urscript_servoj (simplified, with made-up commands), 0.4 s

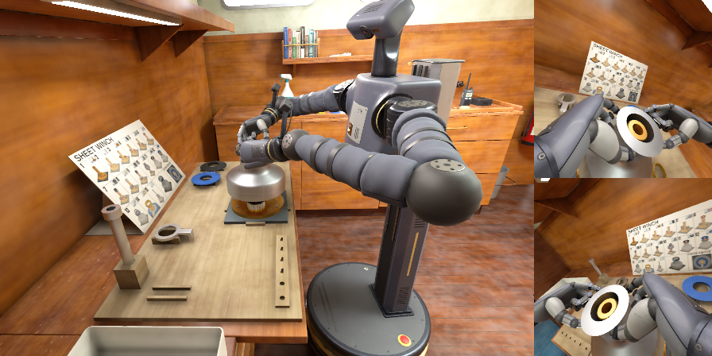R joints 67 48 -68 134 40 -49 116, 460 12 228, 2 87 -49, 100 -1 1, 41, tips 12 8 124, 13 84 125, 7 44 65, -10 42 59, -22 41 53. L joints 83 72 -87 134 59 -23 102, 459 89 228, -1 -89 -46, -100 1 -1, 42, tips 12 -9 124, 12 -87 125, 6 -45 62, -10 -43 56, -22 -42 51. Torso joints 642. Base. Camera 454 867 510, -4 -90 -43, -100 6 -4
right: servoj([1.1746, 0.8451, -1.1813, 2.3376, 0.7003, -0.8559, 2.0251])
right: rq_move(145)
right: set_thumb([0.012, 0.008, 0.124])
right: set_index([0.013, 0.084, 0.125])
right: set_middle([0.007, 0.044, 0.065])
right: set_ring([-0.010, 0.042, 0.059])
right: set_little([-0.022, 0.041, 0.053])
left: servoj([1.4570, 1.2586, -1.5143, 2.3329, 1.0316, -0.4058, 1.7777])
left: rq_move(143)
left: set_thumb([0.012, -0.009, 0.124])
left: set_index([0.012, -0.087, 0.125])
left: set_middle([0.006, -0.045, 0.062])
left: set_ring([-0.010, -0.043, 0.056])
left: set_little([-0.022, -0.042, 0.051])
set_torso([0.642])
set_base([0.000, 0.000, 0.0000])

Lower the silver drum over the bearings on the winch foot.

right: servoj([1.0335, 0.8407, -1.2028, 2.3307, 0.5340, -0.8014, 2.0381])
right: rq_move(185)
right: set_thumb([0.022, 0.018, 0.124])
right: set_index([0.015, 0.076, 0.125])
right: set_middle([0.007, 0.045, 0.064])
right: set_ring([-0.010, 0.043, 0.056])
right: set_little([-0.022, 0.041, 0.052])
left: servoj([1.2769, 1.2420, -1.4861, 2.3224, 0.7833, -0.3497, 1.8941])
left: rq_move(181)
left: set_thumb([0.022, -0.022, 0.124])
left: set_index([0.015, -0.072, 0.125])
left: set_ring([-0.011, -0.043, 0.056])
left: set_little([-0.021, -0.042, 0.051])
set_base([0.000, 0.000, -0.0002])
